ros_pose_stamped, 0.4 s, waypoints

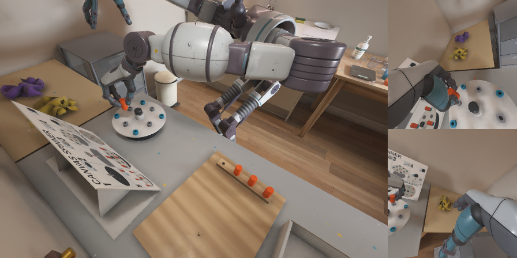R 747 -105 1159, 0 0 -100, 100 0 0, 119, tips 21 -14 152, 30 130 154, 6 130 155. L 810 177 967, -1 0 -100, -87 50 1, 12, tips 22 -42 152, 34 -75 155, 8 -74 155. Camera 861 782 1405, -37 -58 -72, -87 48 6
right_pose: {position: {x: 0.7472, y: -0.1047, z: 1.1593}, orientation: {x: 0.707, y: 0.707, z: -0.001, w: 0.000}}
right_gripper: {position: 0.1190}
right_thumb: {thumb_x: 0.0213, thumb_y: -0.0136, thumb_z: 0.1519}
right_index: {index_x: 0.0299, index_y: 0.1296, index_z: 0.1536}
right_middle: {middle_x: 0.0057, middle_y: 0.1303, middle_z: 0.1545}
left_pose: {position: {x: 0.8099, y: 0.1769, z: 0.9669}, orientation: {x: 0.500, y: -0.866, z: -0.002, w: 0.005}}
left_gripper: {position: 0.0118}
left_thumb: {thumb_x: 0.0222, thumb_y: -0.0424, thumb_z: 0.1521}
left_index: {index_x: 0.0338, index_y: -0.0751, index_z: 0.1546}
left_middle: {middle_x: 0.0083, middle_y: -0.0743, middle_z: 0.1545}

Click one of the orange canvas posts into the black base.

right_pose: {position: {x: 0.7471, y: -0.1051, z: 1.1595}, orientation: {x: 0.707, y: 0.707, z: 0.000, w: 0.000}}
right_index: {index_x: 0.0300, index_y: 0.1295, index_z: 0.1536}
right_middle: {middle_x: 0.0057, middle_y: 0.1302, middle_z: 0.1545}
left_pose: {position: {x: 0.8462, y: 0.1290, z: 0.9331}, orientation: {x: 0.499, y: -0.867, z: -0.001, w: 0.001}}
left_gripper: {position: 0.0000}
left_thumb: {thumb_x: 0.0255, thumb_y: -0.0773, thumb_z: 0.1372}
left_index: {index_x: 0.0297, index_y: -0.0532, index_z: 0.1455}
left_middle: {middle_x: 0.0074, middle_y: -0.0548, middle_z: 0.1447}
